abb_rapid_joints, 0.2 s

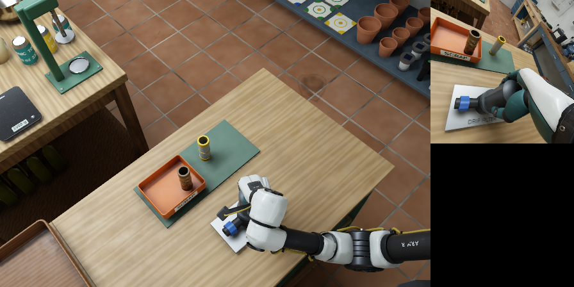R joints 22 11 104 -26 -110 60, 449 -384 987, 1 0 -100, 26 -97 0, 47, tips 16 17 124, 21 78 125, 4 79 125, -13 71 122, -28 74 110. Torso joints 403. Base. Camera 472 69 2012, 6 -53 -84, -100 -3 -5
MoveAbsJ [21.6,11.0,104.1,-26.3,-110.4,59.8], vmax, fine, tool0;
g_MoveTo 46.6;
Set_thumb [16.5,17.0,124.4];
Set_index [21.4,78.3,125.3];
Set_middle [4.1,78.9,125.4];
Set_ring [-12.7,71.4,121.6];
Set_little [-27.9,73.8,109.6];
Set_torso [403.5];
Set_base [0.0,0.0,0.0];

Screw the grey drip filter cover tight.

MoveAbsJ [22.3,10.4,103.0,-28.1,-111.6,61.3], vmax, fine, tool0;
g_MoveTo 45.9;
Set_thumb [16.5,15.0,124.4];
Set_index [21.4,79.3,125.3];
Set_middle [4.1,79.9,125.4];
Set_ring [-12.7,73.4,121.6];
Set_little [-28.0,75.8,109.6];
Set_base [-0.1,0.1,0.0];
